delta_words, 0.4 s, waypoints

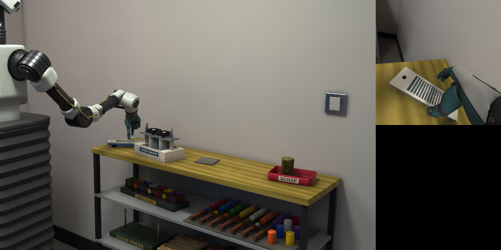R -298 501 2315, 0 100 1, -3 -1 100, 78, tips 15 0 124, 24 93 125, 6 94 125, -10 40 66, -21 39 60. Base. Camera 567, 0 19 98, 100 -2 0

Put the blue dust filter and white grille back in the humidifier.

R right 1 down 35 away 1 ccw 1t500500500i500501500m500501500r500500500l500500500 B500500500
